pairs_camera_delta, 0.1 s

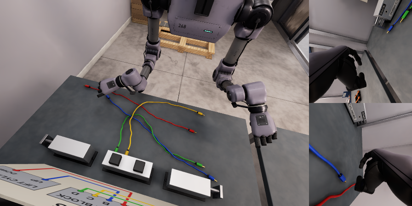R -298 -65 817, -59 9 80, -72 39 -57, 12, tips 15 27 109, 23 65 110, 5 43 74, -11 40 66, -27 38 59. L 456 166 601, 46 74 48, 31 -65 70, 11, tips 16 -28 109, 23 -65 109, 5 -43 74, -11 -40 66, -27 -38 60. Base. Camera 700, 9 -60 -79

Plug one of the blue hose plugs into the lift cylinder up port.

R: position x=+2 y=+3 z=+9 rotation rx=+0.0 ry=+0.3 rz=+0.5 grip=+1 thumb thumb_x=+0 thumb_y=-1 thumb_z=+0 index index_x=+0 index_y=+1 index_z=+0 middle middle_x=+0 middle_y=+0 middle_z=+0 ring ring_x=+0 ring_y=+0 ring_z=-1 little little_x=+0 little_y=+0 little_z=+0 | L: position x=+0 y=+0 z=+0 index index_x=+0 index_y=+0 index_z=+0 middle middle_x=+0 middle_y=+0 middle_z=+0 ring ring_x=+0 ring_y=+0 ring_z=+0 little little_x=+0 little_y=+0 little_z=+0 | base forward=+0 left=+0 turn_left=+0.0
